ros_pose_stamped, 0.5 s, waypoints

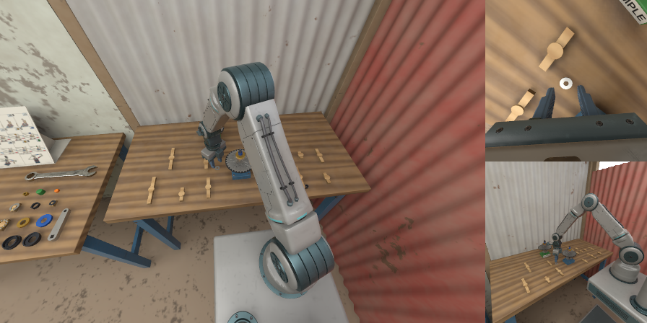R 530 207 48, 0 1 -100, 70 -71 -1, 38. Base. Head -7 52. Camera -3 142 732, 61 -7 -79, -12 -99 0
pose: {position: {x: 0.5300, y: 0.2074, z: 0.0480}, orientation: {x: -0.925, y: -0.379, z: -0.003, w: 0.004}}
gripper: {position: 0.0378}
base: {forward: 0.0000, left: 0.0000, turn_left: 0.000}
head: {pan: -0.119, tilt: 0.914}

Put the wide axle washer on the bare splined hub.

pose: {position: {x: 0.5307, y: 0.2082, z: 0.0103}, orientation: {x: -0.922, y: -0.388, z: -0.003, w: 0.004}}
base: {forward: 0.0001, left: 0.0000, turn_left: 0.000}
